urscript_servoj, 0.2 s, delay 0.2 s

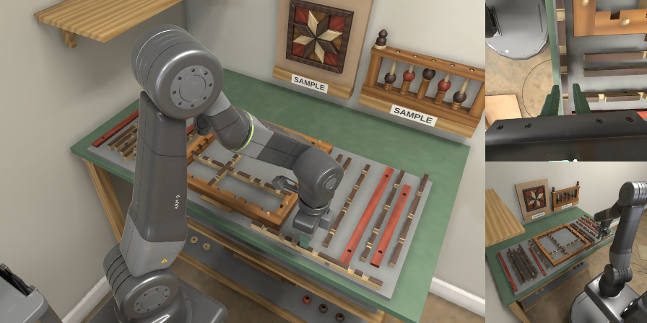R joints 26 25 106 1 49 -119, 370 -225 890, 0 1 -100, 100 4 1, 22. Torso joints 395. Base. Camera -165 -384 1661, 61 39 -69, 53 -85 -1
servoj([0.4599, 0.4328, 1.8444, 0.0094, 0.8620, -2.0782])
rq_move(204)
set_torso([0.395])
set_base([0.000, 0.000, 0.0000])

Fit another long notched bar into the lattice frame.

servoj([0.4845, 0.4572, 1.8470, 0.0002, 0.8369, -2.0552])
set_base([0.000, 0.000, 0.0001])
